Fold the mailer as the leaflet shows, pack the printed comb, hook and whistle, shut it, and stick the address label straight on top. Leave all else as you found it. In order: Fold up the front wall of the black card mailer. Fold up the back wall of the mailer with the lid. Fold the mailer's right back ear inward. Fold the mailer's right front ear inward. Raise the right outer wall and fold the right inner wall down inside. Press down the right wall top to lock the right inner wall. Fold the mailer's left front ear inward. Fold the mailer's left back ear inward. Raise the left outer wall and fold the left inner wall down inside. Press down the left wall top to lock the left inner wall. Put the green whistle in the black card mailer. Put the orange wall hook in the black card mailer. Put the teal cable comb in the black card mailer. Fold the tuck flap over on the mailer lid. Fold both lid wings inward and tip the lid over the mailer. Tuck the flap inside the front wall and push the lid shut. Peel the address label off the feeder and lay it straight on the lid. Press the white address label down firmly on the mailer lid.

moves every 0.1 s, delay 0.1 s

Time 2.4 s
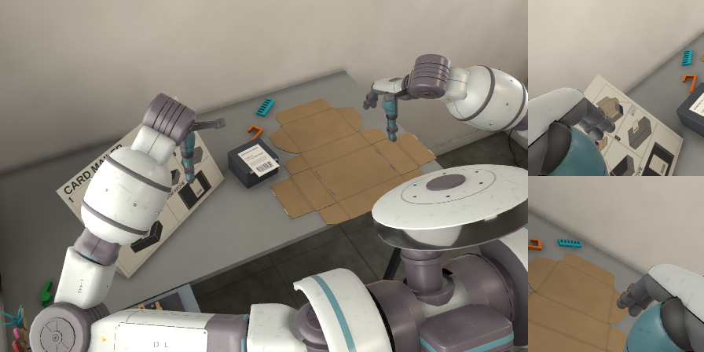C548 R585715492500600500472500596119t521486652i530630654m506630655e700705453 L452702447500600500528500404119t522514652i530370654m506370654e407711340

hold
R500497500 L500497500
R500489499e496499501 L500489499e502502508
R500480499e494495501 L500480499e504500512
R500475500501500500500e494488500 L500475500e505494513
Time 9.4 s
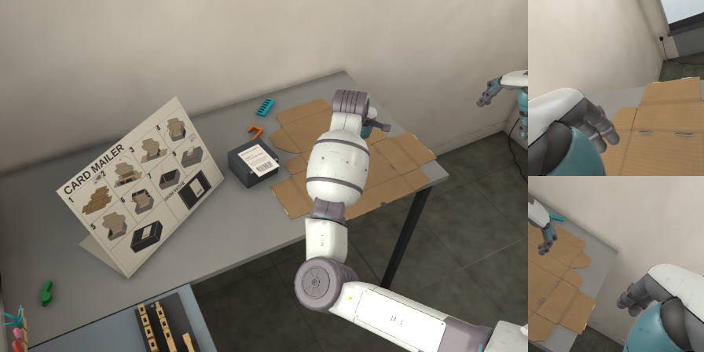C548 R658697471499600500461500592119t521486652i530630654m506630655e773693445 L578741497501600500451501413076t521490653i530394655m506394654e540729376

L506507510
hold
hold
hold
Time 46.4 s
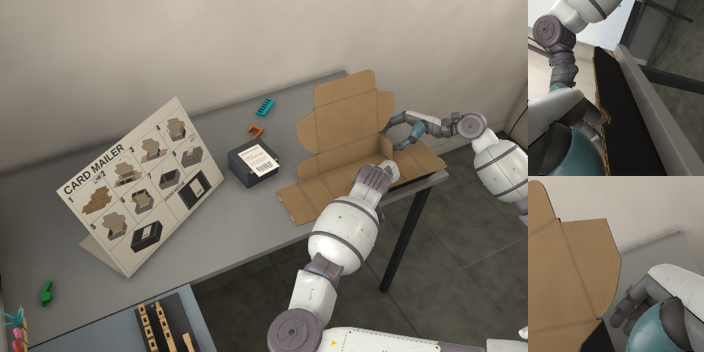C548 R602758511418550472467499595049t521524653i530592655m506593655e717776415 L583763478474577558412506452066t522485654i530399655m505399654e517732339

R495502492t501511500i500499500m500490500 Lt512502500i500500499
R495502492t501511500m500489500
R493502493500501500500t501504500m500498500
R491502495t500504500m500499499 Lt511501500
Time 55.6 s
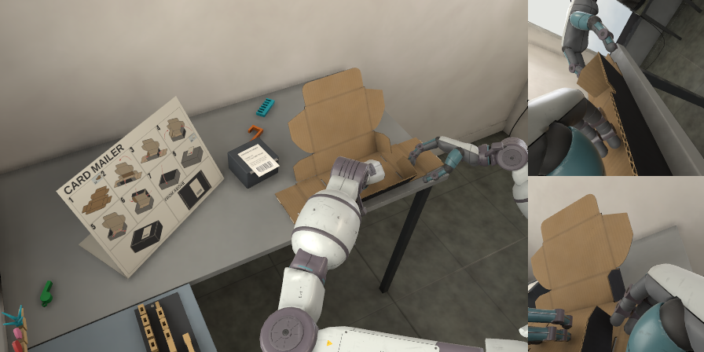C548 R624756483419553474466493594058t521519653i530597655m506598654e744786397 L573762474481586547412506454059t521483654i530403655m505403655e514725336

R516494505510507500500e507506486 L499481501500499498500t500496500i500504500
R515494505510507500500e507505486 L498465500500497499500t500496500m500502500
R516494505510507500500e507505486 L499457497501492496500t500493500i500505500m500504500
R516495505510508499500e505506485 L504463490501484489500t500491500i500508500m500508500
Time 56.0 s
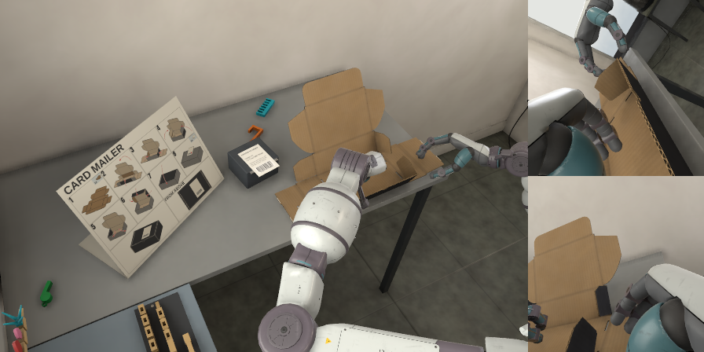C548 R631753485418556491476479595059t521518653i530598655m506598654e747788391 L573750474481587546415509449050t522477654i530407655m506407655e512721337

R515497504509509499500 L508474485501478484500t500489500m500510500
R513497503508509499500 L509480482502476481500t500495500i500507500m500506500
R513499502507509498500 L509485482503475480500t500495500i500505500m500504500
R512500502507510498500 L510487482502475481500t500495499i500506499m500503499
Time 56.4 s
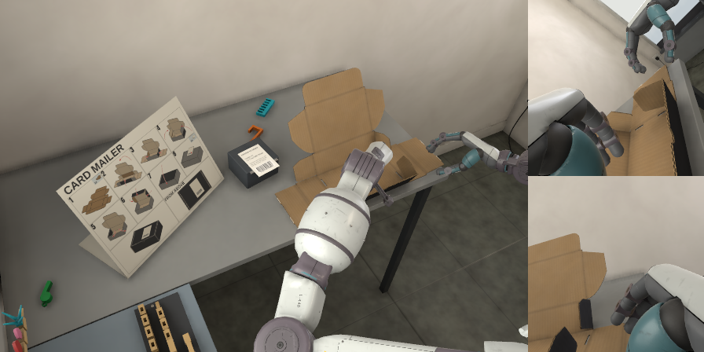C548 R638752487419558509488468594059t521518653i530598655m506598654e747791384 L576740466490590542442529424032t522468654i530416655m506416655e511724328

R513500502506511498500 L510491482501474481500t500499500i500501500m500502500
R512500501506511497500 L509495484500474481500t500500499e505519489
R512501501506510497500 L508498485498475481500t500501500i500499500
R511501502507510497500 L508500486497475481500
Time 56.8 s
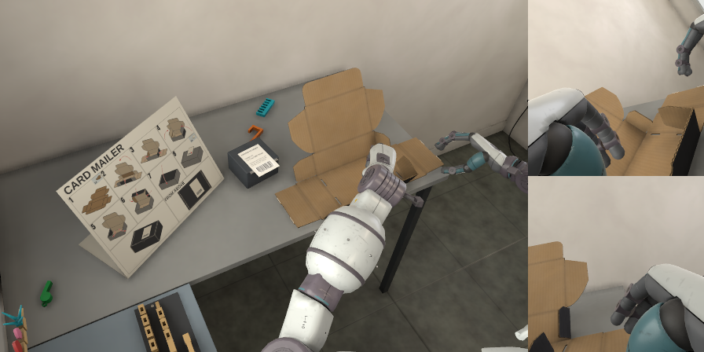C548 R643752489424559526501460592059t521518653i530598655m506598654e743796375 L580737459500592539484539409028t522466653i530418655m506418655e512731323

R512501503507511497500 L508502486496474481500
R512500502507511498500 L508504486496474481500
R511501501506510498500e485507478 L506509489497477482500
R511502502506510497500e494504483 L503519495497480485500
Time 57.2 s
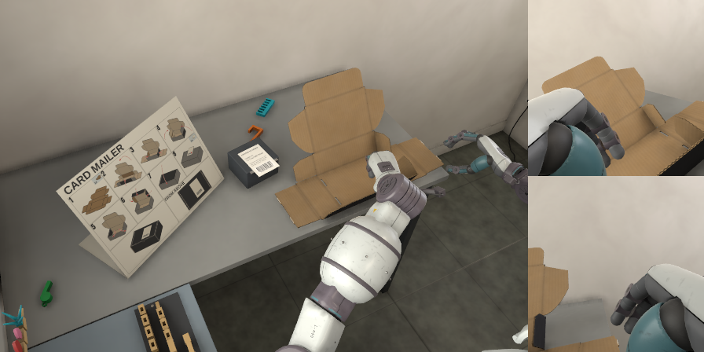C548 R649753490432559543513451586059t521518653i530598655m506598654e736799366 L584738453513592537527532409028t522467653i530418655m506418655e518742324

R509501502505508498500e499502489 L499532503497486490500
Re500502494 L495542511498493496500
R500500500501502500500 L494537511t500496500i500503500m500504500
L497519506t500495500i500505500m500506500
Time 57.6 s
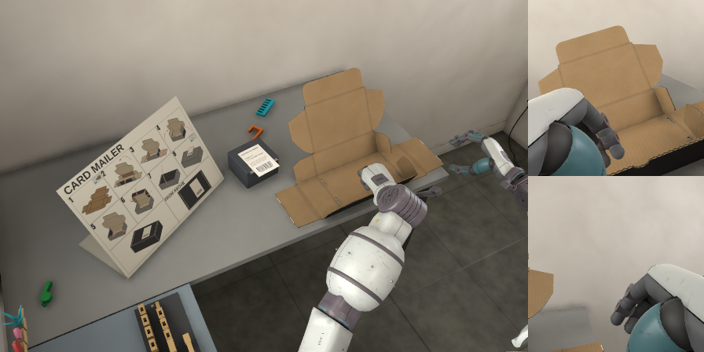C548 R652753491436558551518447583059t521518653i530598655m506598654e735800362 L582753456517592536542527413027t522466653i530418655m506419655e523750322

R500500499500500500500 L500505501t500495500i500505500m500506500
Lt500495500i500505500m500506500
Lt500496500i500505500m500506500
Lt499496500i500505500m500506500
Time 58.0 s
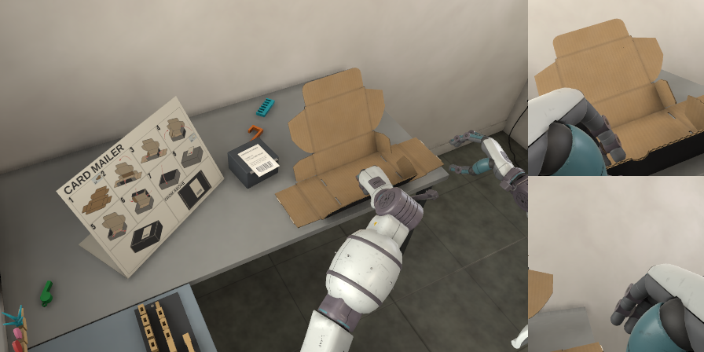C548 R652753491436558551518447583059t521518653i530598655m506598654e735800362 L582754456517592536542527413013t522459653i530425655m506427655e523750322

Lt499496500i500505500m500506500
Lt500495500i500505500m500506500
Lt500495500i500506500m500505499
Lt500495500i500506500m500502499
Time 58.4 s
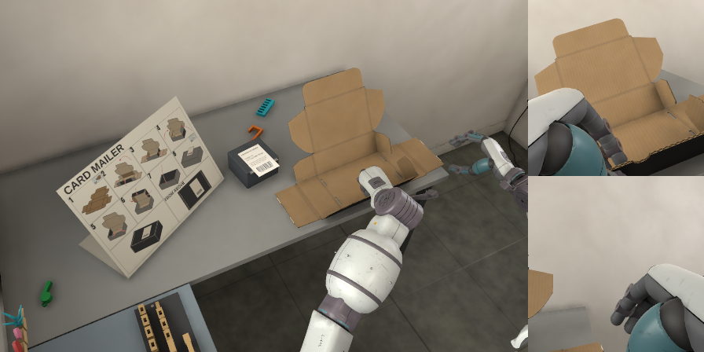C548 R652753491436558551518447583059t521518653i530598655m506598654e735800362 L582754456517592536542527413003t521455654i530431655m505433655e523750322

Lt501494498i500504498m500504498
Lt502482493i499509495m501508496
Lt503472487i499516491m501512494
Lt504470487i499517492m501513494
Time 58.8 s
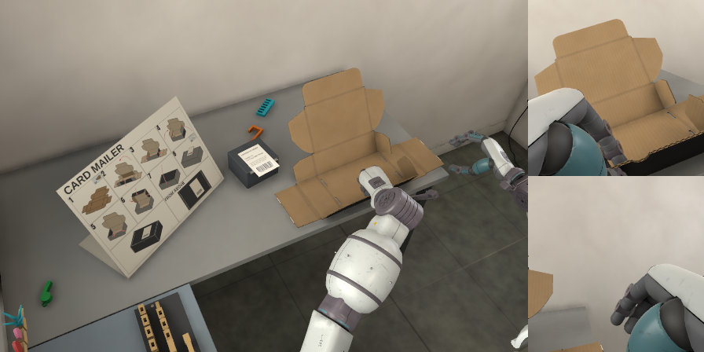C548 R652753491436558551518447583059t521518653i530598655m506598654e735800362 L582754456517592536542527413000t521452653i529435653m506434655e523750322

Li500517492m501513494
hold
Lt504471487
hold
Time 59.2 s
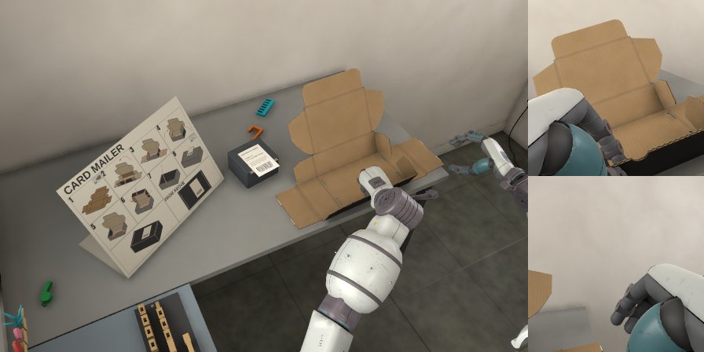C548 R652753491436558551518447583059t521518653i530598655m506598654e735800362 L582754456517592536542527413000t522452652i531435653m505434655e523750322

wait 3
R500499500
hold
R500499499
hold
R500500500
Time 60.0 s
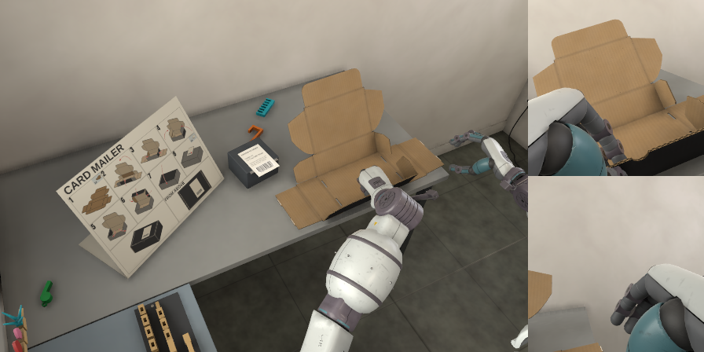C548 R652752491436558551518447583059t521518653i530598655m506598654e735800362 L582754456517592536542527413000t522452652i531435653m505434655e523750322

R499502502 L500499500
R496511509 L499493502497500498500
R493518515500499500500 L498486505495500497500
R494514512 L497482506494500497500
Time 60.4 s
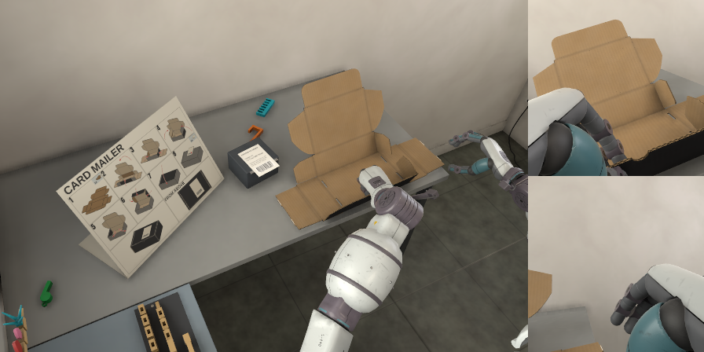C548 R651755493436558551518447583059t521518653i530598655m506598654e734800363 L582752457518592534542524413000t522452652i531435653m505434655e522749325

R498506505 L497482506494500497500e496486518
L497482505494500496500
R500499500 L497483504494500496500
R497499506e501498508 L499489503496500498500
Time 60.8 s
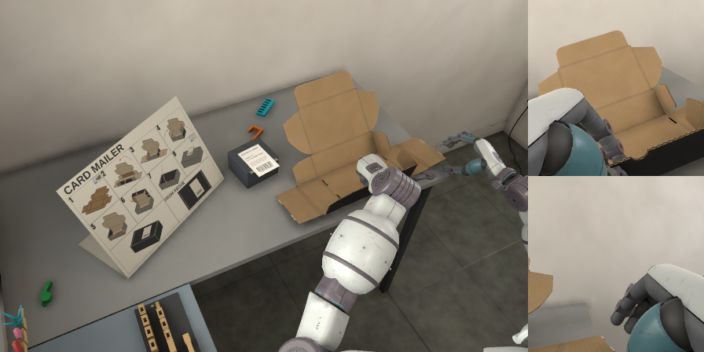C548 R650758495436558550518447583059t521518653i530598655m506598654e734800364 L581745459522594526543514411000t522452652i531435653m505435655e521743332

R494500513e498497514
R492500517e494497515
R491500517e491498515
R491499516e491498514
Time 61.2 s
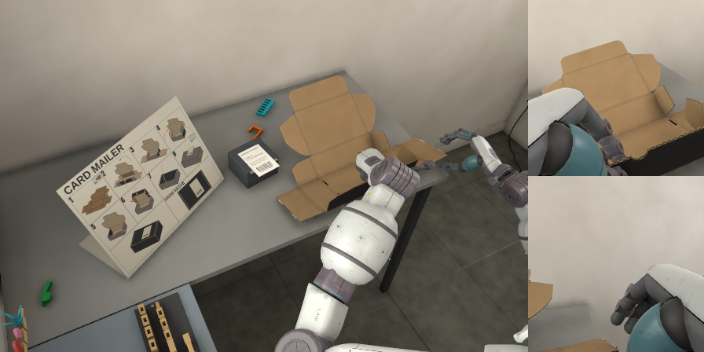C548 R647758501436558550518447583059t521518653i530598655m506598654e732799370 L581743459523594523543512410000t522452652i531435653m505435655e522743334

R492500514e492498512 L500501499
R495500509e495498507 L501507498502500501500
R499500503e498500502 L502514496505500502500i498517493m502513493
L502518494507500503500
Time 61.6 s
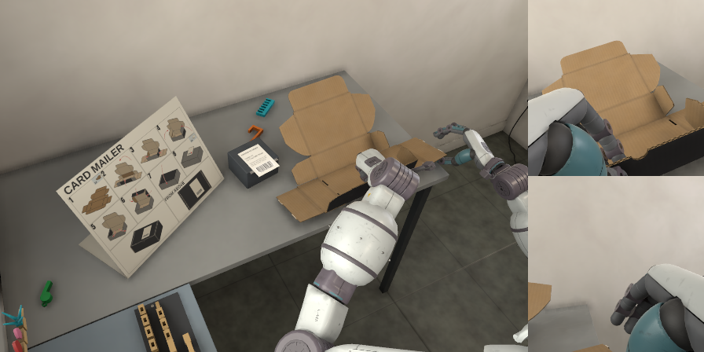C548 R645758506436558550517447583060t521518653i530598655m506598654e730798373 L581745459522594525543514411000t522452652i530435653m505435655e522745331

Rt501499500 L502518494507500503500
L503518494506500503500
L503517495505500503500t502478491i501513494m499509495
L502511497503500502500t500492497i501504498m499503498
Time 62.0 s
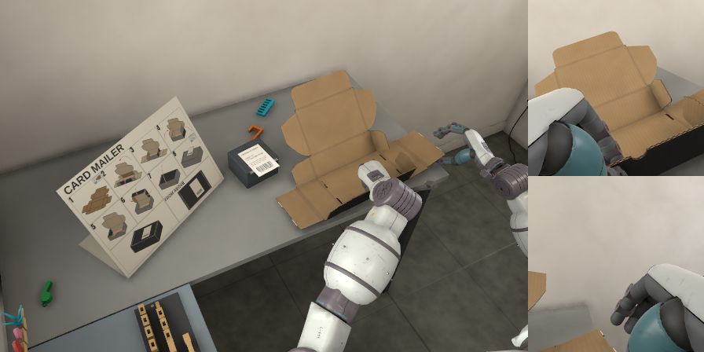C548 R645758506436558550518447583061t521517653i530598655m506598654e730798373 L582752457518592534542525413000t522452652i528434654m508435655e523750323

L500504499501500501500t500501500i500499500m501500500
Rt501501500 L500501500m501499500
Li499499500
Lt500500499m500499500
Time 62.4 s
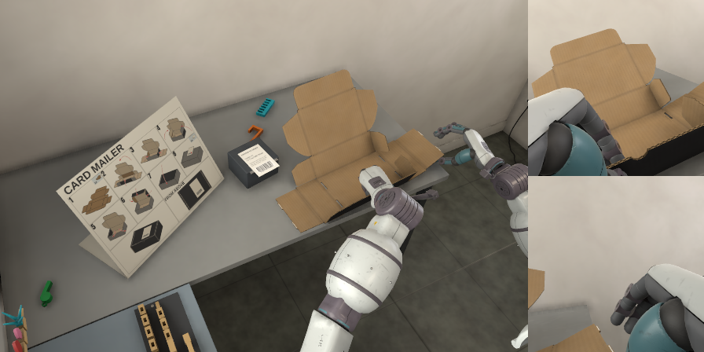C548 R645758506436558550518447583061t521517653i530598655m506598654e730798373 L582754456517592536541527413001t522454653i528433654m508433655e523750322

Lt500502500i500497500m500497500
Lt500507500i501492500m500490500
Lt500511501i501489501m499488500
Lt500508501i502492501
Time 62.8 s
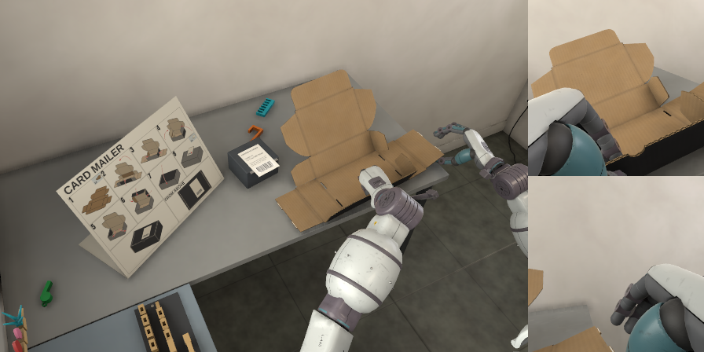C548 R645758506436558550518447583060t522517653i530598655m506598654e730798373 L582754456517592536542527413011t522458653i528427654m508427655e523750322

Lt500503501m498496500
hold
Rt499500500 Lt500499500
hold
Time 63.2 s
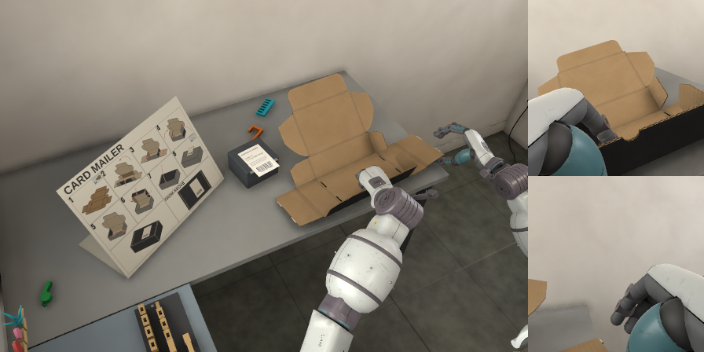C548 R645758506436558550518447583060t522517653i530598655m506598654e730798373 L582754456517592536542527413022t522464654i530421655m506421655e523750322

hold
hold
L500500500497500499500t500503500i500497500m500498500
L500499501494499499500t500501500i500498500m500499500
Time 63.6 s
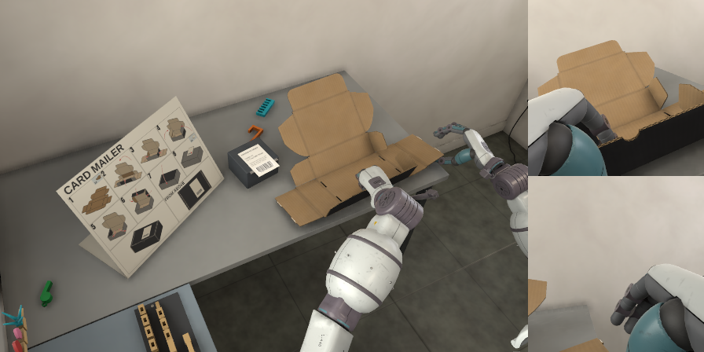C548 R645758506436558550518447583060t521517653i530598655m506598654e730798373 L582754456517592535542525413023t522464653i530421655m506420655e523750323

Rt501500500 L500498502493499499500t500504500i500496500m500496500
L501499501492499499500t500501500i500499500m500499500e498492514
L500498501492499499500t500504500i500496500m500496500
L500498501492499499500t500501500i500499500m500499500
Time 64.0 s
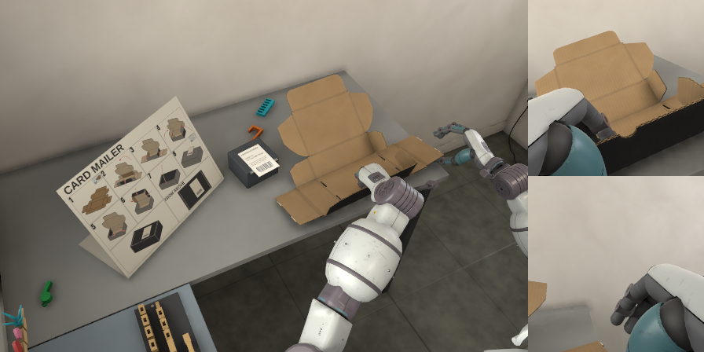C548 R645758506436558550518447583060t521517653i530598655m506598654e730798373 L583753456518595525543515411029t521467653i530417655m506417655e523747329

L501499502492500498500t500504500i500496500m500496500
L501499504492500498500t500501500i500499500m500499500
L501499505491500497500t500504500i500496500m500496500
L502500506491500497500t500501500i500499500m500499500
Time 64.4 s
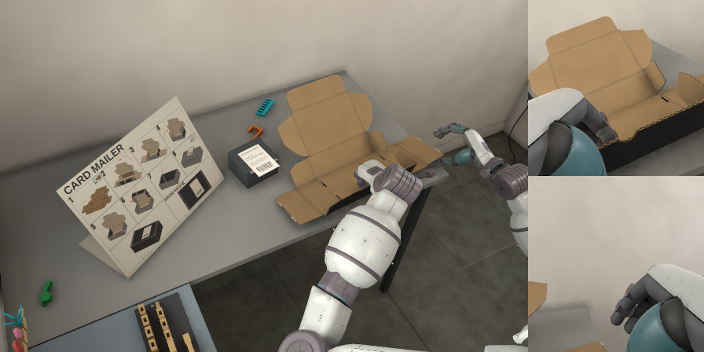C548 R645758506436558550518447583060t522517653i530598655m506598654e730798373 L583753457521597513544503410035t521469653i530414655m506414655e524745336

L502501508490500496500t500504500i500497500m500497500
L502501509490500496500t500501500i500499500m500499500
L502501509490500496500t500504500i500496500m500496500
L502501509490500496500t500501500i500499500m500499500
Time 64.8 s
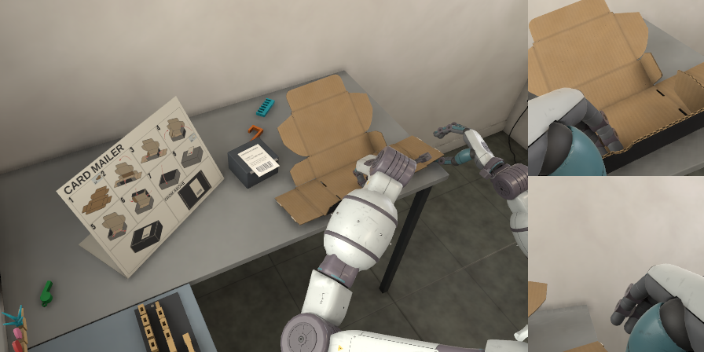C548 R645758506436558550518447583060t522517653i530598655m506598654e730798373 L584754460526597499544487411041t521472653i530411655m506411655e527743345

L502501509490500496500t500504500i500497500m500497500
L502502509490500496500t500501500i500500499m500499500
L503502509490500496500t500504500i500496500m500496500
L502503508490500496500t500507500i500493500m500493500
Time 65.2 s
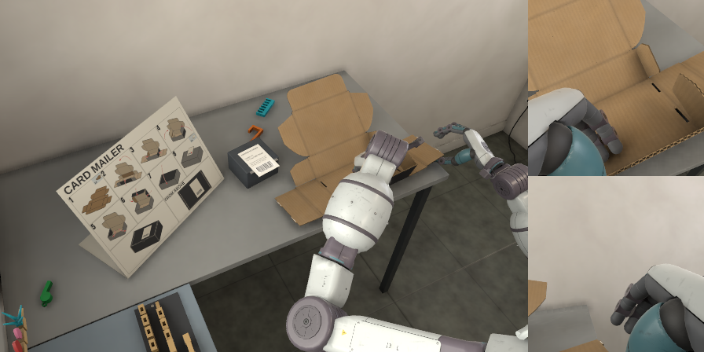C548 R645758506436558550518447583060t522517653i530598655m506598654e730798373 L585754463532593484542471414046t521475653i530409654m506409655e530741354

R499500501 L501508505t500510500i500490500m500491500
R499500502t500501500 L500514502t500510500i500491500m500489500
R498499502 L500517500500500500500m500491500e499504495
R498499502 L499516500499501500500t501499500i500501500m500497500
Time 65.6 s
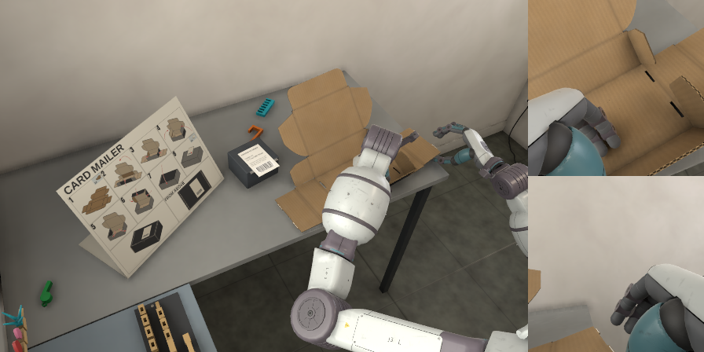C548 R644758506436558550518447583060t521517653i530598655m506598654e730798374 L586759464534592479542466416067t521486653i530398655m506399654e532742356

R499500503 L497509500495508498500t501500500i500499500m500495500
R499501503 L496506500489516496500t500501500m500493501
R498501504 L495505500487521495500t500503500m500491502
L495505500489523496500m499491502
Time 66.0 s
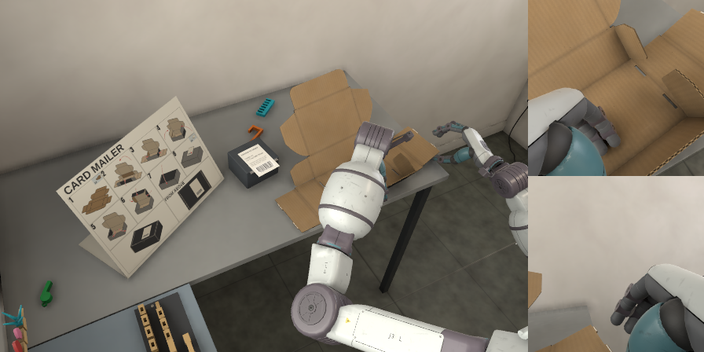C548 R644758507436558550518447583060t521517653i530598655m506598654e729798375 L584759464530588464524456413068t521487653i530398654m506400653e533738361

R498500503 L495506498493524498500m499490503
R498500503 L495507497496525499500i500499501
R498500504t501501501 L494507496497525499500m500489503
L494508497497525499500i500499500m500488502
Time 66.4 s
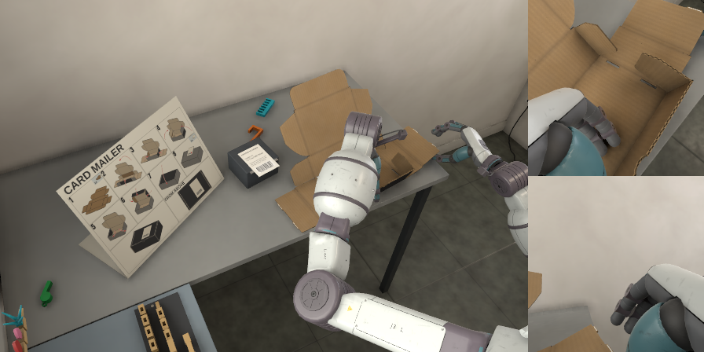C548 R643757508436558550517447583061t521517653i530598655m506598654e729798376 L581758463515586451492452413069t522488653i530397655m506400654e534734365

R498501503 L494508498497525499500m500488502
R499501502t501502500 L495508498497524499500t499499500m500487502
L496508499497516499500m500486502
hold
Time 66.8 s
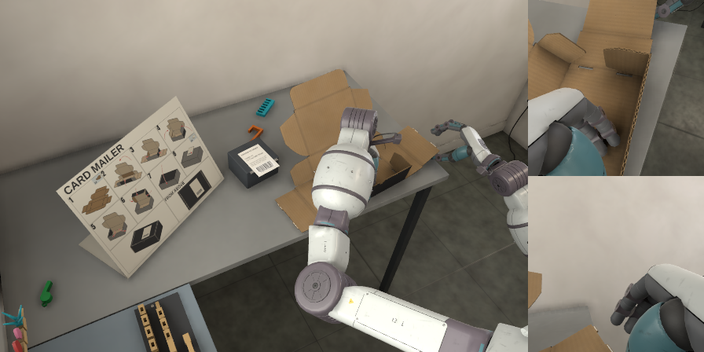C548 R643757508436558550517447583060t521518654i530598655m506598654e728797376 L579758463500586449466451419069t522488653i530397655m506400654e535732368

Li499499500m500485502
Rt501502499 Lt498499499m500484502
hold
Lm500483502
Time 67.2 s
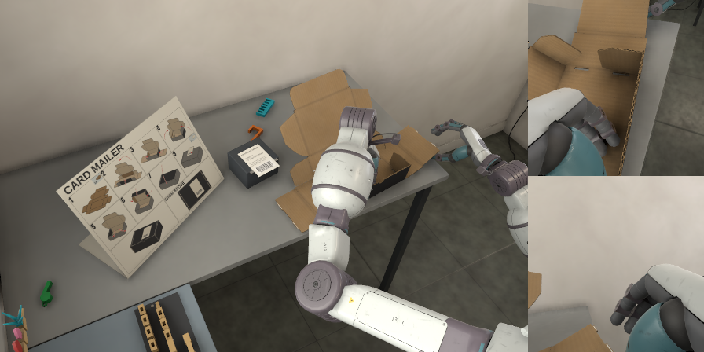C548 R643757508436558550518447583059t521519653i530598655m506598654e728798376 L579758463499586448466451420069t522487653i529397655m506400654e535732368

R499501502t501500500 Lm500482502
R499502503
Lm500481502
Lt499500501m500481502
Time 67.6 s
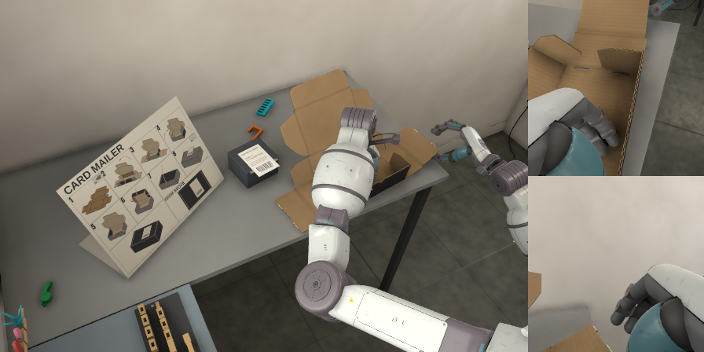C548 R643758509436558550518447583060t521518653i530598655m506598654e728797376 L579758463499586448466451420069t521488653i529396655m506399654e535732368

Lm500480502
Li501500500
R497501505500498499500t501500500 Lt499499500m500479502
R492502511500493499500
R492499514498489505500t501496500i500504500m500503500 L501509500m500478502
R498495511494488515500t501492500i500507500m500507500
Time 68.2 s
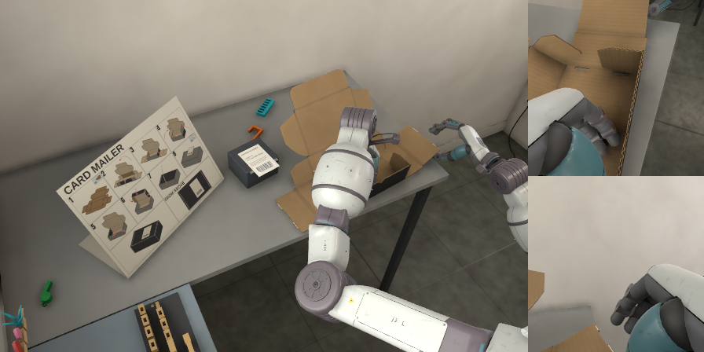C548 R641757511433558546512447584061t521517653i530598655m506598654e735794383 L578758462499586449466451420069t521487653i530396655m506399654e535732368

R499491508489487520500t502489500i500510500m500510500
R496490508483487519500t502491500m500507500 Lm500478502
R491489510480486516500t501497500i500501500m500501500 Lm500477501
R487489510479486514500t501498500i500501500m500501500
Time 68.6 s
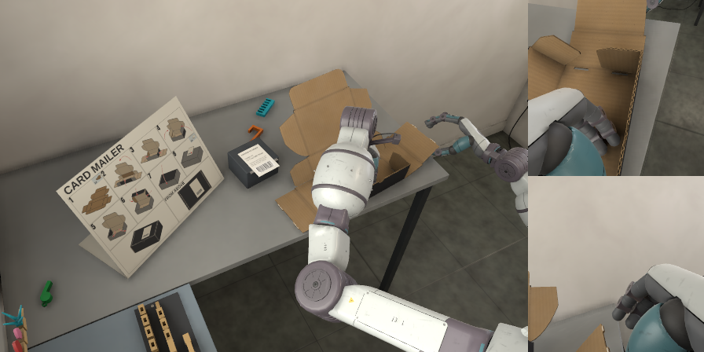C548 R639753513413543523507465593082t522505653i530608655m506608654e747786395 L579758463499586449466451419069t521487653i530396655m506398654e535732368

R483489510477487511500t501495500i500504500m500505500
R477490510475488507500i500505500 Lt500500499m500477501
R471491510474488502500t502498501i500503500m500503500
R467493509475487499500t502497500i500504500m500504500e478471543 Lm500477501
